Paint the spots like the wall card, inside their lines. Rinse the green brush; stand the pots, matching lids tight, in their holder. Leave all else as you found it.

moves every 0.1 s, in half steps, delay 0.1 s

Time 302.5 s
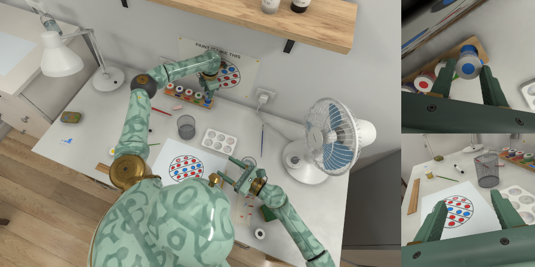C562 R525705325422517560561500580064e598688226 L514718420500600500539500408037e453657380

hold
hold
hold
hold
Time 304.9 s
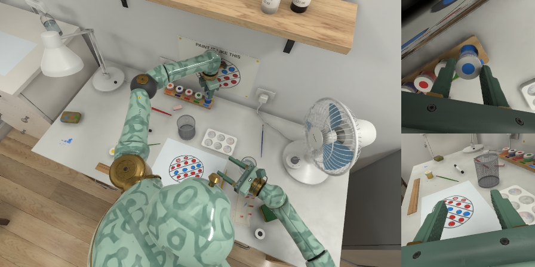C562 R525705325422517560561500580064e598688226 L514718420500600500539500408037e453657380

hold
L500512498
L500524496
L498526498
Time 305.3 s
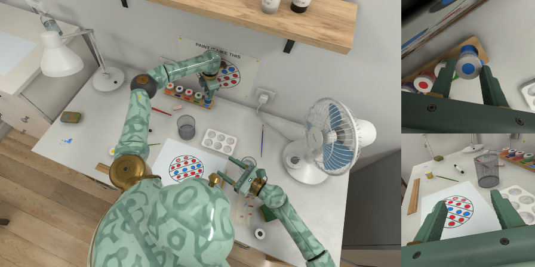C562 R525705325422517560561500580064e598688226 L514720419500600500539500408037e454658380

L498524498
L498524498
L500522500
L500512500
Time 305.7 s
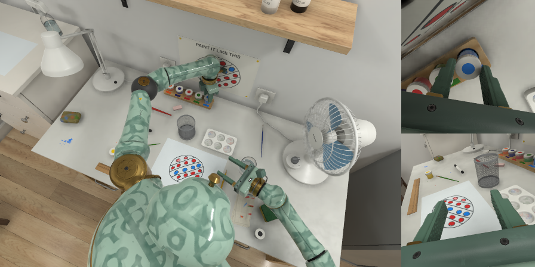C562 R525705325422517560561500580064e598688226 L514725419500600500539500408037e454660380

hold
hold
hold
hold
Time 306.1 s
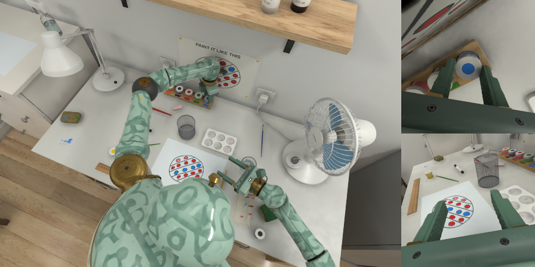C562 R525705325422517560561500580064e598688226 L514726419500600500539500408037e454660380

L498500500
L500502500500500500510
L500502498500500500509
L500492498
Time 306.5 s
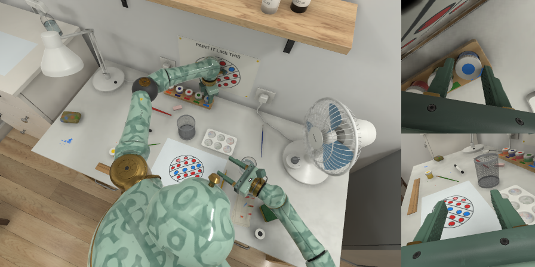C562 R525705325422517560561500580064e598688226 L514727419500600500539500408046e454661380

L497452492
L497410482
L492402454
L488414431
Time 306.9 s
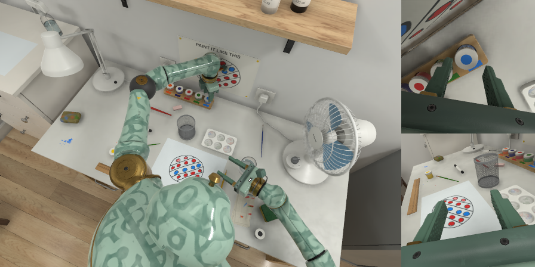C562 R525705325422517560561500580064e598688226 L514714416500600501539501408046e449655379

L485424417498500500500
L486430419
L490456447
hold
